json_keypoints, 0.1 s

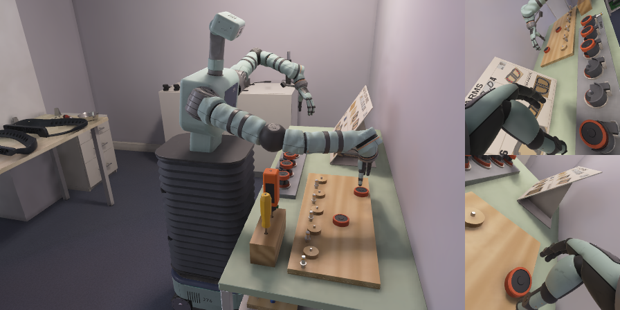R 647 -183 85, -1 0 -100, 26 97 0, 74, tips 13 -4 105, 20 82 106, 6 83 105. L 392 300 180, 0 0 -100, -71 71 0, 66, tips 13 0 105, 20 -78 106, 5 -79 106. Base. Camera 542 -1339 661, -29 87 -40, 96 29 -5
{"right": {"points": [648.1, -183.0, 205.1, 635.0, -228.5, 85.2, 659.7, -137.4, 85.1], "thumb": [12.9, -4.5, 104.5], "index": [20.2, 82.3, 105.6], "middle": [5.9, 82.8, 105.1]}, "left": {"points": [392.6, 300.0, 299.6, 361.9, 330.3, 179.6, 422.7, 269.2, 179.6], "thumb": [12.6, 0.3, 104.7], "index": [20.3, -78.3, 105.5], "middle": [4.9, -78.8, 105.6]}, "base": [0.0, 0.0, 0.000]}

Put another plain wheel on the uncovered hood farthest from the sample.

{"right": {"points": [647.1, -183.1, 196.7, 634.7, -227.2, 76.7, 658.7, -138.4, 76.8], "thumb": [12.9, -1.9, 104.5], "index": [20.2, 80.3, 105.7], "middle": [5.9, 79.9, 105.1]}, "left": {"points": [392.8, 299.9, 299.6, 362.1, 330.1, 179.6, 422.9, 269.0, 179.6], "thumb": [12.7, 0.3, 104.7], "index": [20.3, -79.2, 105.5], "middle": [4.9, -79.0, 105.6]}, "base": [0.0, -0.1, 0.000]}
